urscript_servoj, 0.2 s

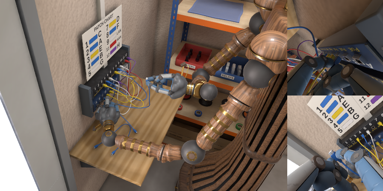R joints -14 33 -71 116 -56 -99 -122, 535 249 454, 100 8 -3, -3 0 -100, 0, tips 0 21 147, 14 1 181, 0 -24 105, -14 1 181. L joints 58 34 -64 69 -58 62 -5, 795 224 213, 48 -88 0, 88 48 0, 0, tips 0 -33 117, 10 -8 177, -1 8 149, -11 -8 177. Torso joints 483. Base. Camera 266 1226 1254, 22 -72 -66, -94 -34 5
servoj([-0.2484, 0.5847, -1.2437, 2.0271, -0.9697, -1.7321, -2.1236]) # right
rq_move(255) # right
set_thumb([0.000, 0.021, 0.147]) # right
set_index([0.014, 0.001, 0.181]) # right
set_middle([0.000, -0.024, 0.105]) # right
set_ring([-0.014, 0.001, 0.181]) # right
servoj([1.0176, 0.5848, -1.1233, 1.2125, -1.0102, 1.0768, -0.0823]) # left
rq_move(255) # left
set_thumb([0.000, -0.033, 0.117]) # left
set_index([0.010, -0.008, 0.177]) # left
set_middle([-0.001, 0.008, 0.149]) # left
set_ring([-0.011, -0.008, 0.177]) # left
set_torso([0.483])
set_base([0.000, 0.000, 0.0000])

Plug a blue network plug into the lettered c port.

servoj([-0.2473, 0.5846, -1.2430, 2.0261, -0.9678, -1.7302, -2.1227]) # right
set_thumb([0.000, 0.026, 0.141]) # right
set_index([0.003, 0.000, 0.175]) # right
set_middle([0.000, -0.026, 0.111]) # right
set_ring([0.000, 0.001, 0.174]) # right
servoj([1.0070, 0.5882, -1.1181, 1.2061, -1.0092, 1.0583, -0.0840]) # left
set_thumb([0.000, -0.034, 0.122]) # left
set_index([-0.006, 0.005, 0.167]) # left
set_middle([0.000, 0.017, 0.140]) # left
set_ring([0.005, 0.006, 0.168]) # left
set_base([0.000, 0.000, 0.0004])
